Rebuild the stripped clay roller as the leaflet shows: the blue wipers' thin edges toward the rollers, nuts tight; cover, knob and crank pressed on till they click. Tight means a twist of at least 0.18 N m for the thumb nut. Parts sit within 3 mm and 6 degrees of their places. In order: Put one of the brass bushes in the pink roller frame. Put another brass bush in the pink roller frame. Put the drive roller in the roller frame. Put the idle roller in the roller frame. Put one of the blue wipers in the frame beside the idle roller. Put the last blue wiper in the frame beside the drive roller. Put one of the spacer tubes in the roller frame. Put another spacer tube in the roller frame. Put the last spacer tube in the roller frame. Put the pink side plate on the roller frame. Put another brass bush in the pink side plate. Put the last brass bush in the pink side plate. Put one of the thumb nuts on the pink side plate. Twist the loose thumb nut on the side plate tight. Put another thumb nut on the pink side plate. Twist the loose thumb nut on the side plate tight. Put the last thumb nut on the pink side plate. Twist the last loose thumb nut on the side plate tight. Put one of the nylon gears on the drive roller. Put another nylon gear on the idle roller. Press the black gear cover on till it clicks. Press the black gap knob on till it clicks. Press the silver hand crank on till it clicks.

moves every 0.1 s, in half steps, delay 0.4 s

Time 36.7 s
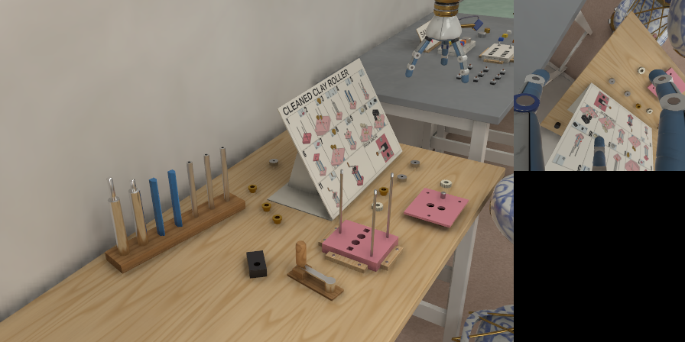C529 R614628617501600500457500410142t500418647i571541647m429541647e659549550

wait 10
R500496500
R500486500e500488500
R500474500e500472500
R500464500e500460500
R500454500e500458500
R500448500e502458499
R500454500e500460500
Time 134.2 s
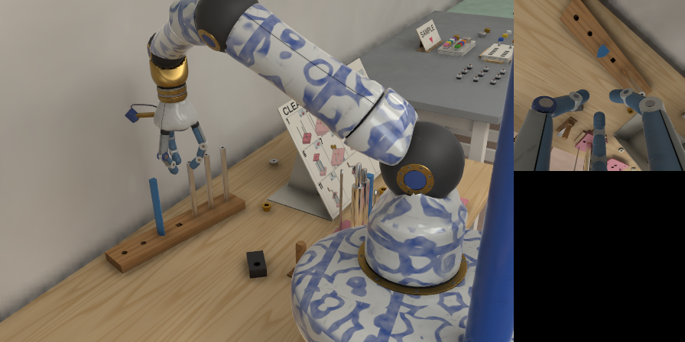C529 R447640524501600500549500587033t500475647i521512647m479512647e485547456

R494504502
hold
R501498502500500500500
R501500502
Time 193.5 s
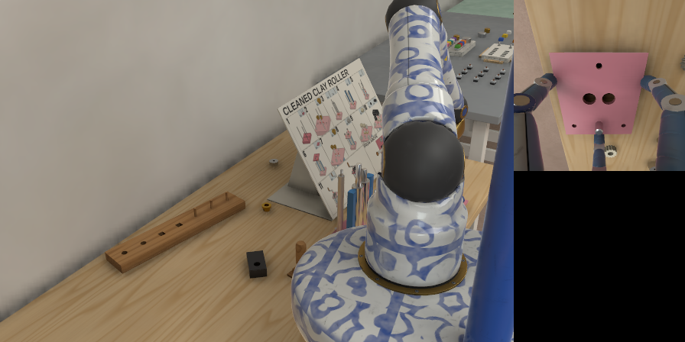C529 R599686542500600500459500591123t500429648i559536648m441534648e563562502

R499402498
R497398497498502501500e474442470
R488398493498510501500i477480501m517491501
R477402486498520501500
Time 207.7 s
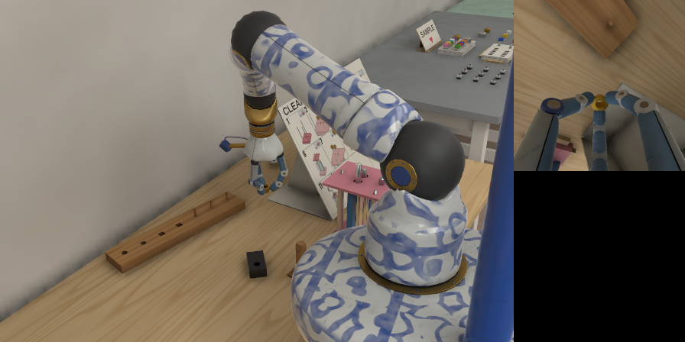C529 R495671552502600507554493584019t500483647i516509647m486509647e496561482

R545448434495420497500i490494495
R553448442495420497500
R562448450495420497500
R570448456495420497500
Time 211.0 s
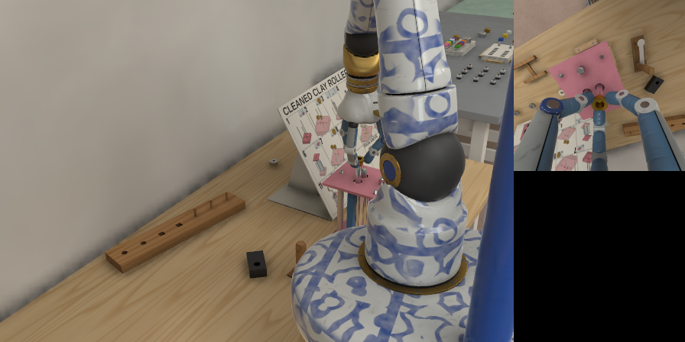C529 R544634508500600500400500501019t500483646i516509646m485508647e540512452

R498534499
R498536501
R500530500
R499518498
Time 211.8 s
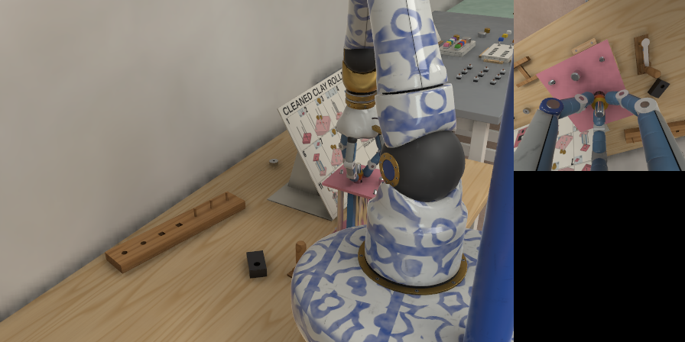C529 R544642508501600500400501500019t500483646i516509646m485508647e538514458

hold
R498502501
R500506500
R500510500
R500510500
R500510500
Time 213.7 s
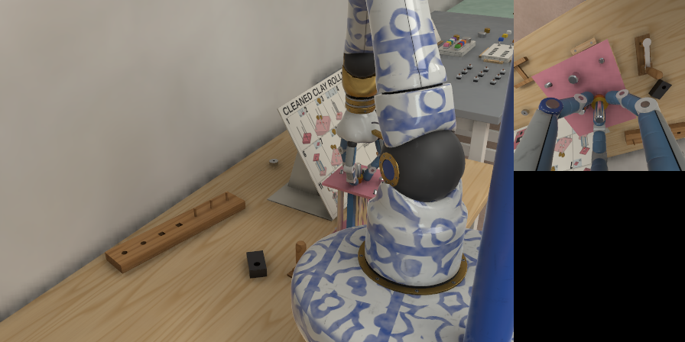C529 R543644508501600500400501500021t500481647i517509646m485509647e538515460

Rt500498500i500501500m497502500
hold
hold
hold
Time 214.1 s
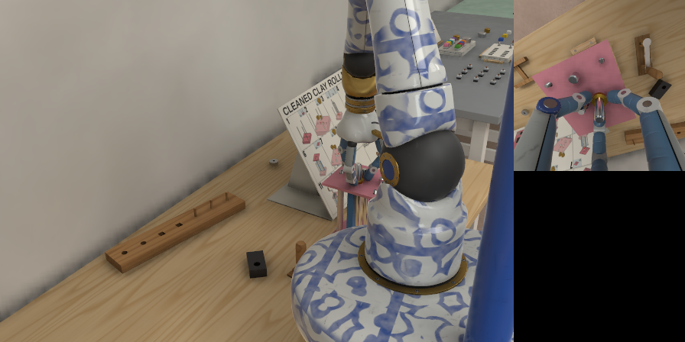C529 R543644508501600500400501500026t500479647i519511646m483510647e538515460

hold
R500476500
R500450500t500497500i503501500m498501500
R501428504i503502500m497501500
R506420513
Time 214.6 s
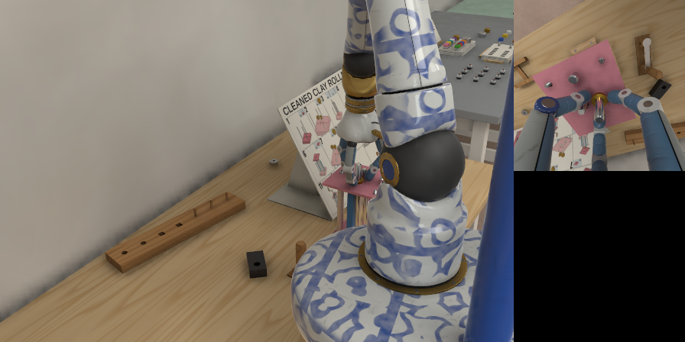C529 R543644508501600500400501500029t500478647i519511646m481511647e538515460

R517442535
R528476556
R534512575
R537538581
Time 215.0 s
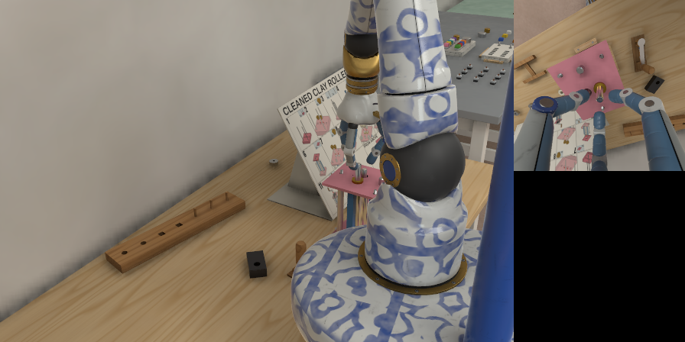C529 R544632509500600500400500501033t500475647i521512646m479512647e540512452

R537550581
R537552581
R537554579
R537556581
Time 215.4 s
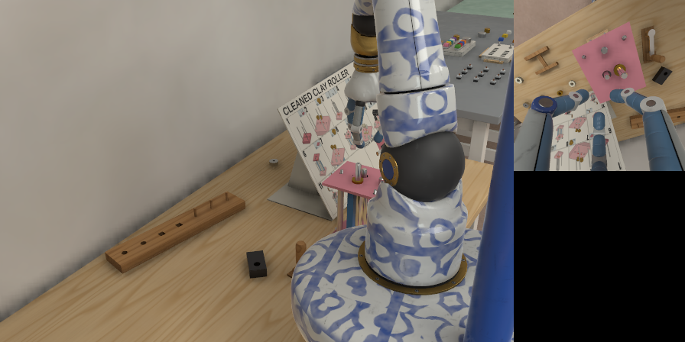C529 R550629522500600499400500501035t500475647i522513646m478512647e541513457

R537556581502500501500
R537554579
R536558577
R532566572
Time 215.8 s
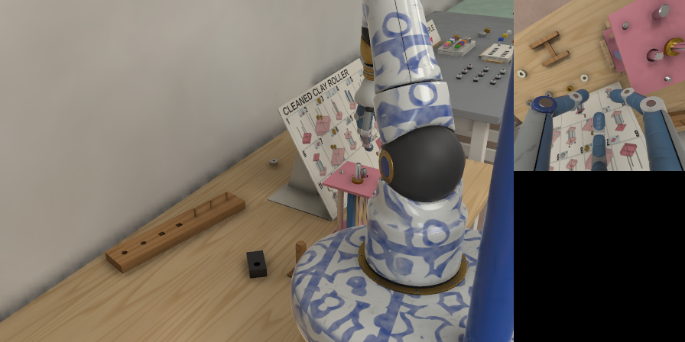C529 R559642541501600499400501500035t500475647i522513646m478512647e542528480

R528576563
R523584549
R517590537
R510588524
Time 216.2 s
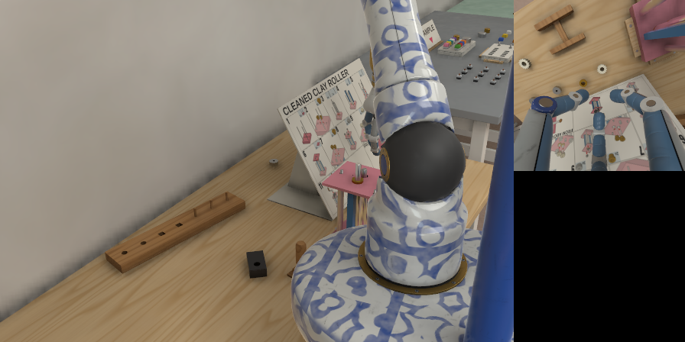C529 R566653556500600498400500500035t500475647i522513646m478512647e546540491

R505570511
R501550504
R498526501
hold
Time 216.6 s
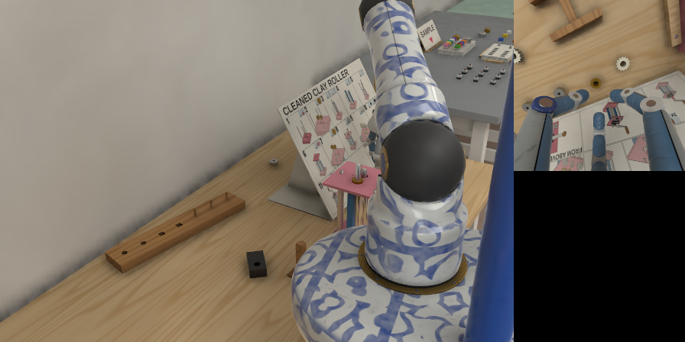C529 R570671566500600498400500500035t500475647i522513646m478512647e551559502

hold
R500500500
R500504500
R501518498e497512503
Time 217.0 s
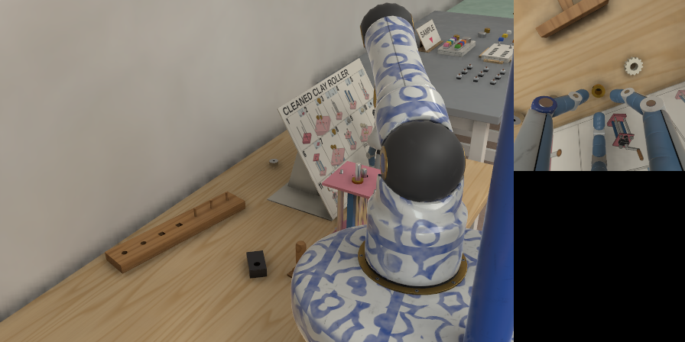C529 R571680567501600499400501500035t500475647i522513646m478512647e552568505

R503532497e498524507
R503534497
R501528498
R500516500
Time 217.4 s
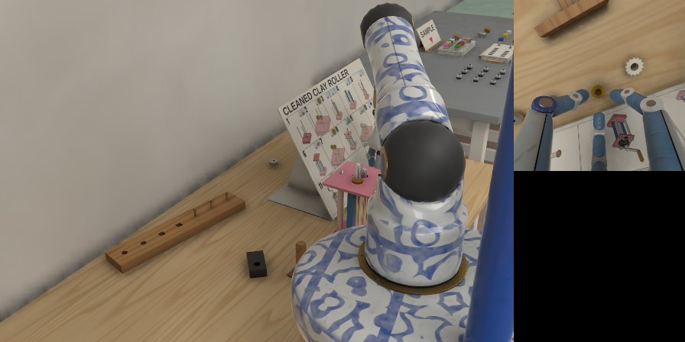C529 R571681566501600500400501500035t500475647i522513646m478512647e552568505

hold
hold
Rt500503500i498499500m503498500
Rt500505500i496498500m505497500
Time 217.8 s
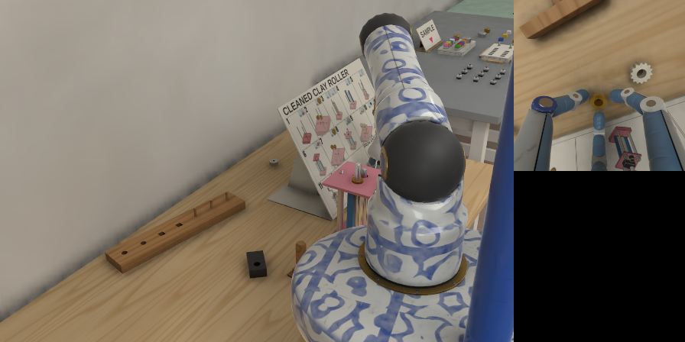C529 R571687566501600499400501500035t500475647i522513646m478512647e552572506

Rt500505500m505497500
Rt500505500i496498500m505497500
Rt500505500i496497500m506497500
Rt500505500i496497500m505497500
Rt500501500i496497500m502499499
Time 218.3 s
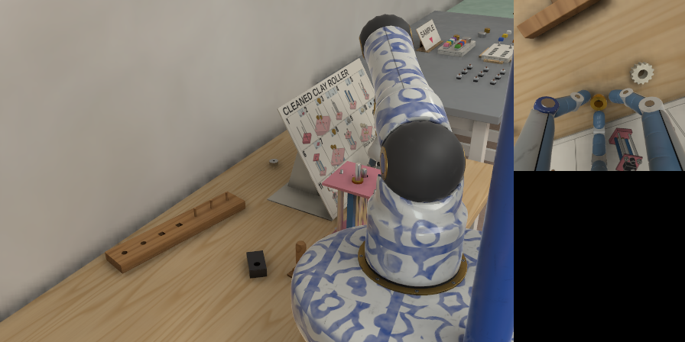C529 R571688566501600500400501500029t500478647i520512646m481511647e552573506

Rt500503498i497498498m505497497
Rt500506497i493496496m509495495
Rt500509496i491495495m511494494
Rt500507497i493496496m509495496
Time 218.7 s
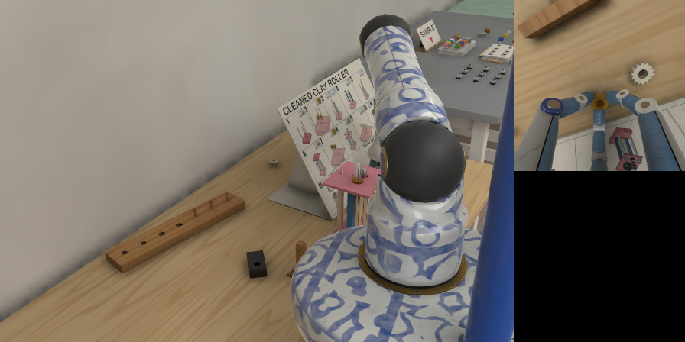C529 R571688566501600500400501500021t500482647i517510647m485509648e552573506

hold
hold
R500480500m508495496
R499458496500498500500
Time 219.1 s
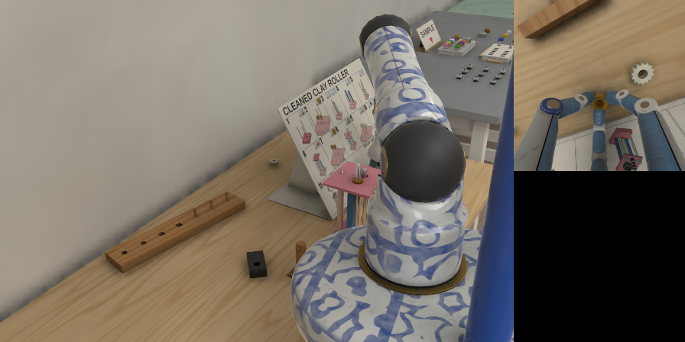C529 R571688566501600500400501500019t500483647i516509646m486508647e552573506

R494436487500494500500
R489420478500488500500
R481412466500480500500
R475414453498476501500t500507497i491495496m510494495
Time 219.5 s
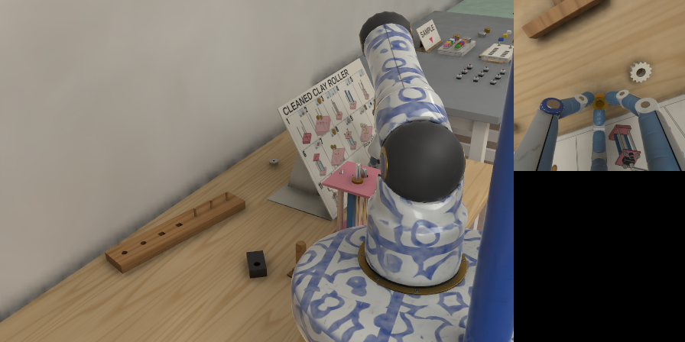C529 R571685566501600500400501499019t500483646i516509646m485508647e552572506

R470420444498470501500t500508496m511494494
R469424438498466501500t500509496i490494495m512494494
R467426435498466499500e480420441
R467430433498466499500e479426437
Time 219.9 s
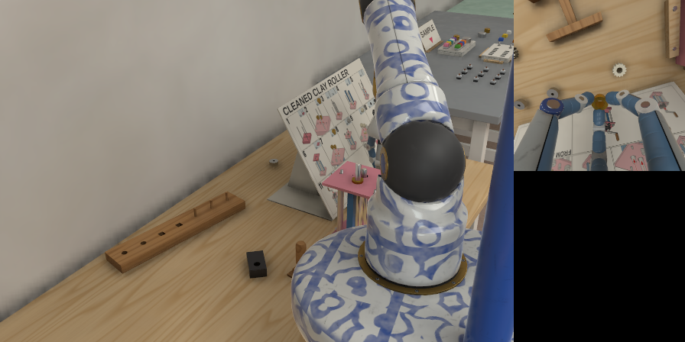C529 R568667560500600501401500489019t500483646i516509646m485508647e550555500

R464432431498464501500m511493494
R464436429498464501500
R463442426498464499500
R462450424498464499500
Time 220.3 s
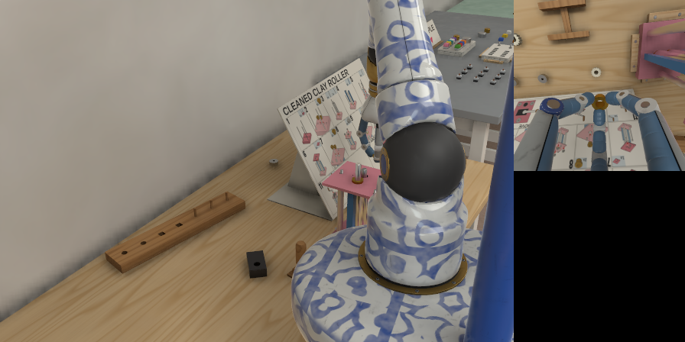C529 R561651547501600501406501465018t500483646i516509646m486508647e547536488

R461466422498466499500
R462482424498468501500
R472502442498476501500
R483514463498486501500
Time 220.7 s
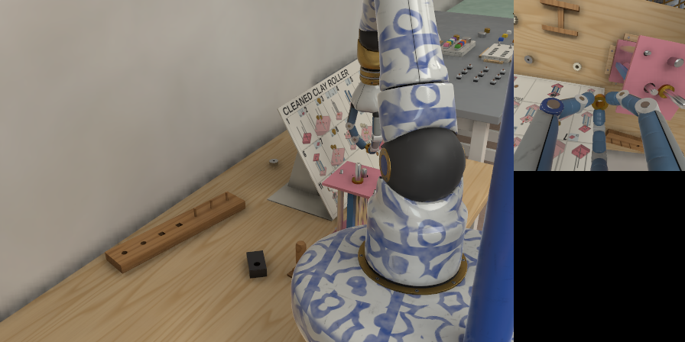C529 R553638531501600501419501442018t500483646i516509646m486508647e545522472

R491512486498494501500
hold
hold
R500500500
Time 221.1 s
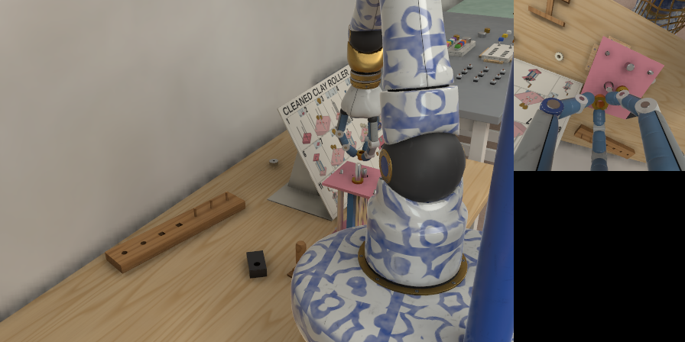C529 R546635517500600501432501426018t500483646i516509646m486508647e545514459

R499500498
R505506490
R512510484
R509506487
hold
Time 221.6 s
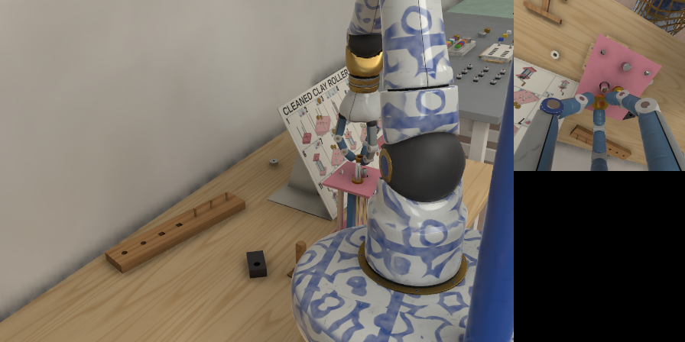C529 R546636516500600500433500425018t500483646i516509646m486508647e545514459

hold
hold
hold
hold
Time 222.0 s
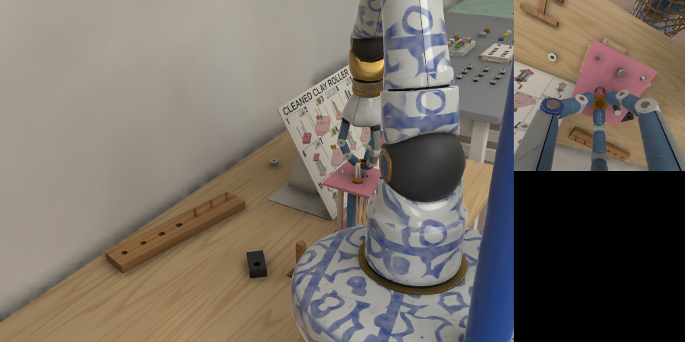C529 R547638514500600500433500425018t500483646i516509646m486508647e545514459

R502504499
R502508499
R500510500
R498510501
R500508500
R500504500
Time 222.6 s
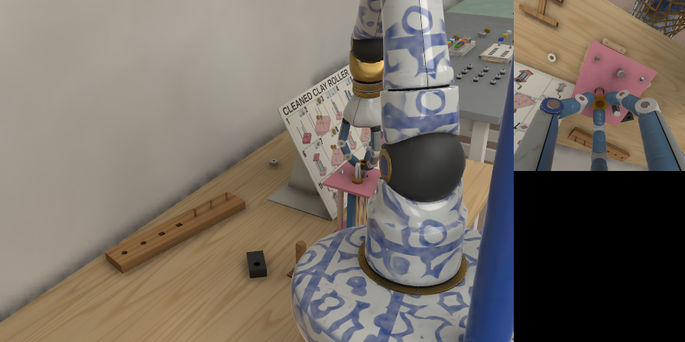C529 R547638513500600500433500425018t500483646i516509646m486508647e545514459

hold
hold
R500506500
R500512500
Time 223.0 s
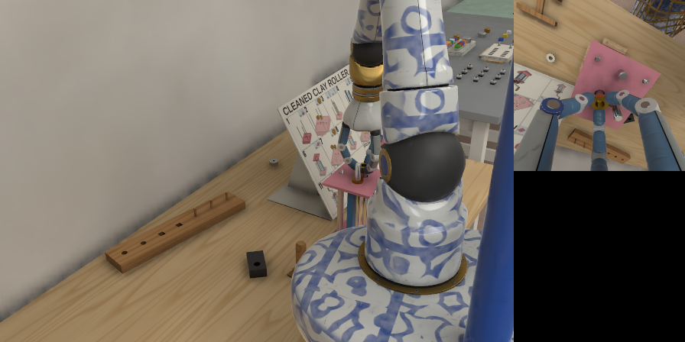C529 R547640514500600500433500426018t500483646i516509646m486508647e545515461

hold
hold
hold
hold
R498502501
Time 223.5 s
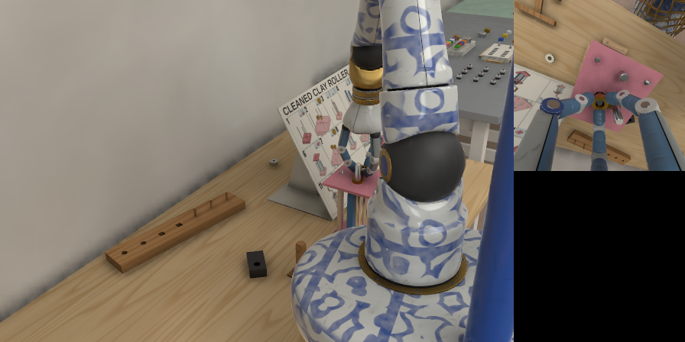C529 R547642514500600500433500425018t500483646i516509646m486508647e545515462

R498504501
R500508500
R500510500
R500510500
R500508500
R500500500
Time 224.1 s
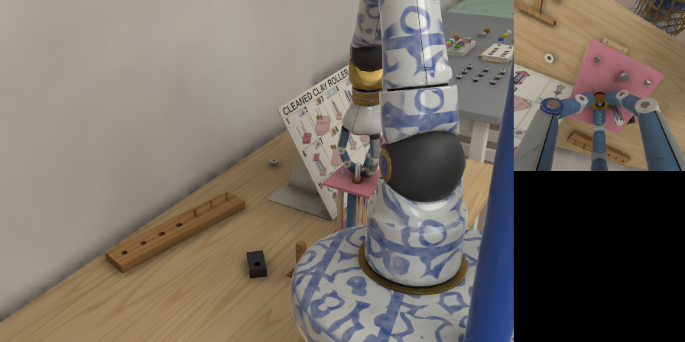C529 R547642514500600500433500425018t500483646i516509646m486508647e545516462

hold
hold
hold
hold
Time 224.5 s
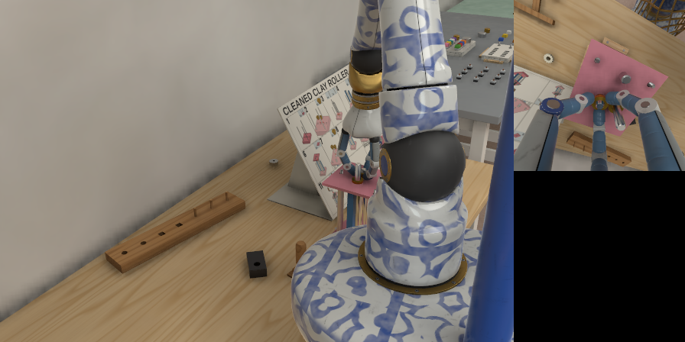C529 R547644514500600500433500425018t500483646i516509646m486508646e545516464

hold
Rt500508497i491494496m510495496
Rt500503498i496497498m505498498
Rt500499500i500501500m499500500
Rt500499500i501501500m499500500
Rt500499500i501501500m498501500
Rt500498500i502501500m498501500
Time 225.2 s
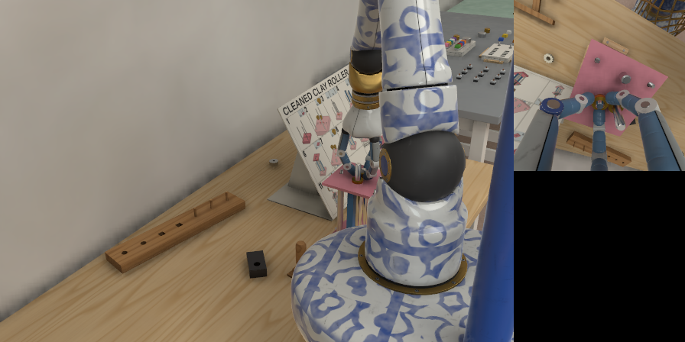C529 R547644514500600500433500425019t500483646i516509646m486508647e545516463

Rt500497500m498501500
Ri502501500m498501500
Rm498501500
hold
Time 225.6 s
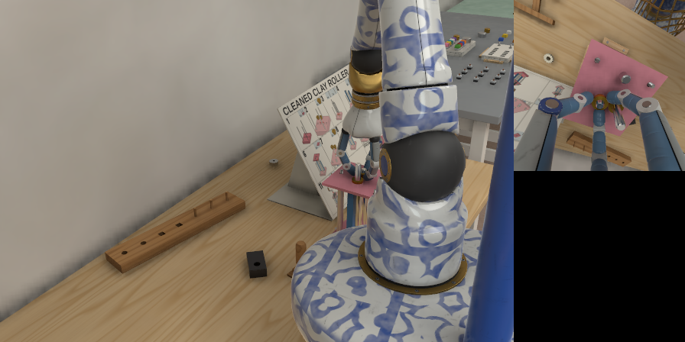C529 R547644514500600500433500425022t500481646i518510646m484509647e545516463

Rt500499500
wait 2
R500476500
R499448498t500497500i503502500m497502500
R494430494t500497500i502501500m496503500
R484426488t500497500
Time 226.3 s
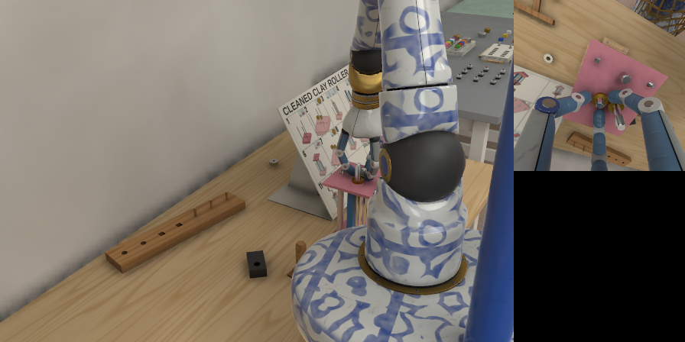C529 R547644514500600500433500425027t500479646i519511646m482510646e545516463

R458442471t500497500i502501500m497502500
R432464454
R418484445498498499500
R415496442
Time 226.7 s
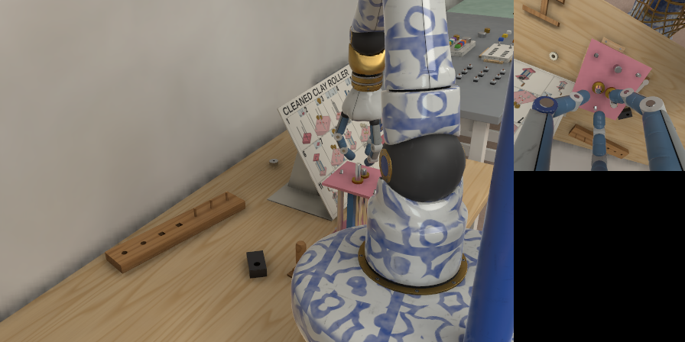C529 R546632513500600501433501426032t500476646i521512646m480512646e545513456

R415500442
R413500441
R412500439
R413500441
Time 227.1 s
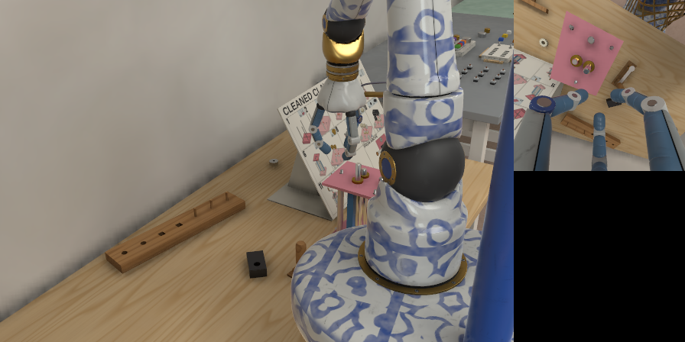C529 R531625503501600501434501425037t500473646i523513646m477513646e544509443

R416502444
R421502447
R437500457
R455500468
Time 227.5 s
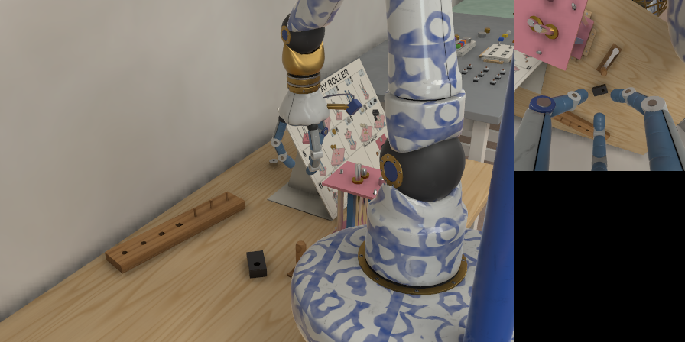C529 R512625490501600501434501425037t500473646i523513646m477513646e542508437

R476500482
hold
R498500501
hold
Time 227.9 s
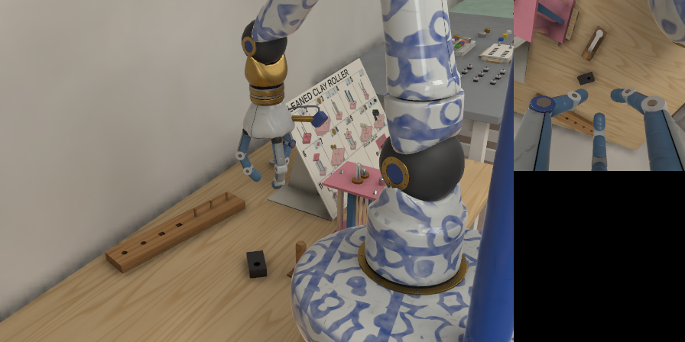C529 R497625480501600501434501425037t500473646i523513646m477513646e539508436

hold
hold
B500499499
B498495496
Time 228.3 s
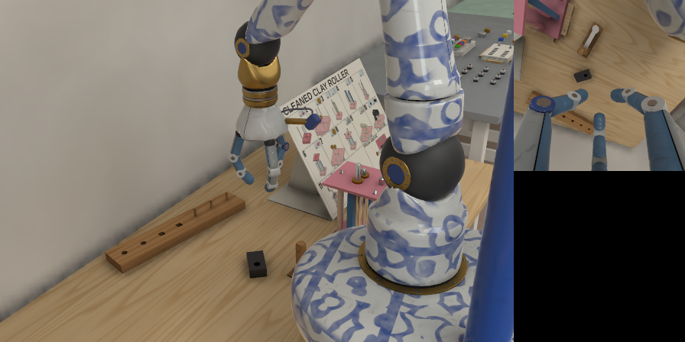C529 R495625478500600500434500425037t500473646i523513646m477513646e538508436

B496490492
B494485488
B493480483
B491476479
B488472476
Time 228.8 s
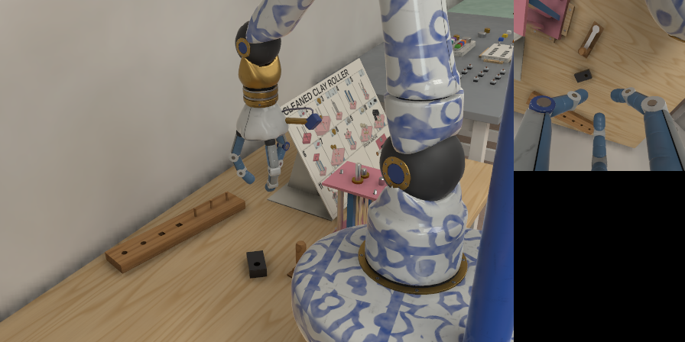C529 R495625479500600500433500425037t500473646i523513646m477513646e539508436

B486467473
B486463470
B485461467
B483458464
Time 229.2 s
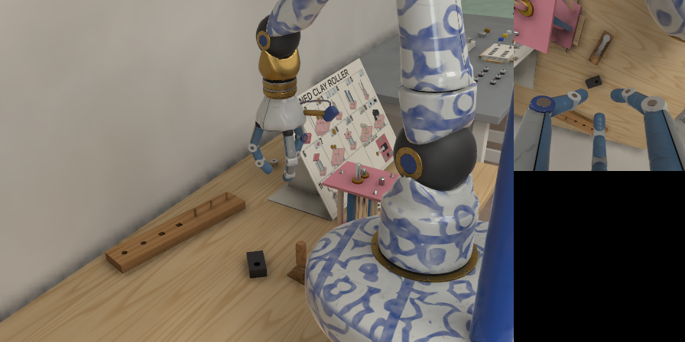C529 R505625489500600500430500429037t500473646i523513646m477513646e546508444

B482456463
B481455462
B481454461
B481454461
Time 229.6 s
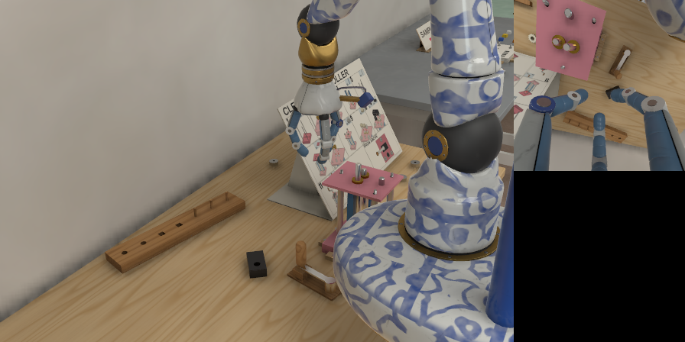C529 R524625505500600500424500435037t500473646i523513646m477513646e561508456

B481454461
B481455462
B482456464
B483458465
